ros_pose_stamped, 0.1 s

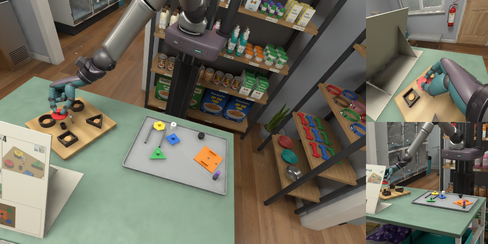R 691 -224 113, 65 18 -74, 26 -96 0, 4, tips 16 33 124, 16 57 125, 6 45 63, -10 43 56, -22 42 51. Base. Camera 997 253 633, -69 -11 -72, -36 91 21
pose: {position: {x: 0.6913, y: -0.2243, z: 0.1127}, orientation: {x: -0.925, y: -0.124, z: -0.355, w: 0.048}}
gripper: {position: 0.0035}
thumb: {thumb_x: 0.0156, thumb_y: 0.0328, thumb_z: 0.1240}
index: {index_x: 0.0161, index_y: 0.0575, index_z: 0.1253}
middle: {middle_x: 0.0064, middle_y: 0.0453, middle_z: 0.0625}
ring: {ring_x: -0.0099, ring_y: 0.0430, ring_z: 0.0555}
little: {little_x: -0.0217, little_y: 0.0418, little_z: 0.0508}
base: {forward: 0.0000, left: 0.0000, turn_left: 0.000}

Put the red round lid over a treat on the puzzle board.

pose: {position: {x: 0.7003, y: -0.2768, z: 0.0979}, orientation: {x: -0.929, y: -0.080, z: -0.360, w: 0.029}}
gripper: {position: 0.0000}
thumb: {thumb_x: 0.0171, thumb_y: 0.0440, thumb_z: 0.1209}
index: {index_x: 0.0173, index_y: 0.0473, index_z: 0.1220}
middle: {middle_x: 0.0063, middle_y: 0.0453, middle_z: 0.0624}
ring: {ring_x: -0.0100, ring_y: 0.0433, ring_z: 0.0553}
little: {little_x: -0.0212, little_y: 0.0414, little_z: 0.0515}
base: {forward: 0.0000, left: 0.0001, turn_left: 0.000}
